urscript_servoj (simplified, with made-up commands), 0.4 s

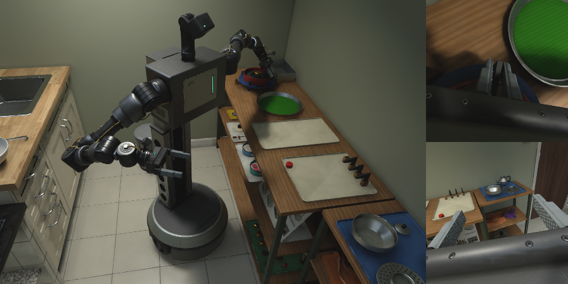R joints -29 52 49 142 -39 3 -108, 413 -364 328, 83 56 -7, 56 -82 14, 110. L joints 86 124 -131 43 -18 64 -123, -29 879 118, 64 9 -76, 13 -99 0, 15. Torso joints 758. Base. Camera 1031 -878 1061, -53 58 -62, 72 69 2
right: servoj([-0.5074, 0.9041, 0.8633, 2.4854, -0.6764, 0.0537, -1.8805])
right: rq_move(0)
left: servoj([1.5038, 2.1563, -2.2862, 0.7499, -0.3168, 1.1178, -2.1452])
left: rq_move(221)
set_torso([0.758])
set_base([0.000, 0.000, 0.0000])

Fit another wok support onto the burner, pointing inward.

right: servoj([-0.5081, 0.9029, 0.8637, 2.4838, -0.6765, 0.0556, -1.8822])
left: servoj([1.4572, 2.1709, -2.2400, 0.7867, -0.3213, 1.1083, -2.1356])
left: rq_move(200)
